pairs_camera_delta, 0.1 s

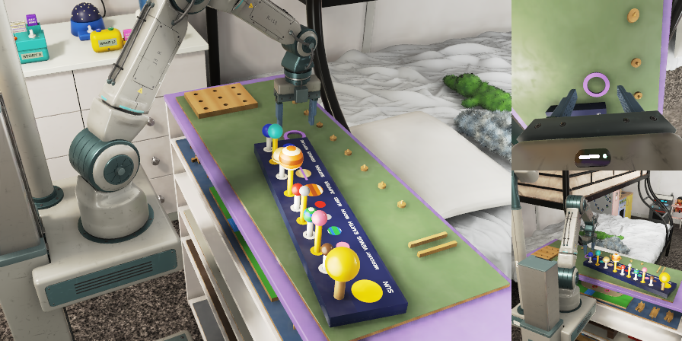R 105 -128 1448, 0 83 56, 97 -13 19, 76. Base. Camera 754, -1 -83 -56

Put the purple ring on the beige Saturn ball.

position x=+0 y=+4 z=+2 rotation rx=+0.0 ry=-0.1 rz=+0.1 | base forward=+0 left=+0 turn_left=+0.0
